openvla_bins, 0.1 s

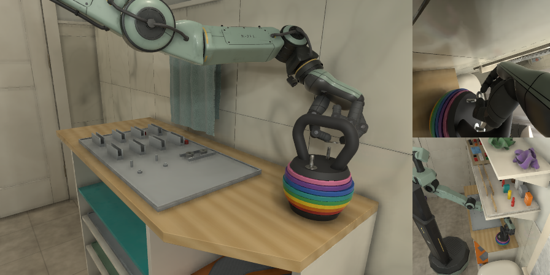R 290 14 628, -14 98 -14, 94 9 -32, 7, tips 22 37 129, 24 73 131, 8 53 78, -14 50 70. Base. Camera 345, 1 -96 -29

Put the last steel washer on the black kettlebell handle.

125 130 129 128 128 128 0 128 128 128 128 128 128 128 128 128 128 128 128 128 128 128
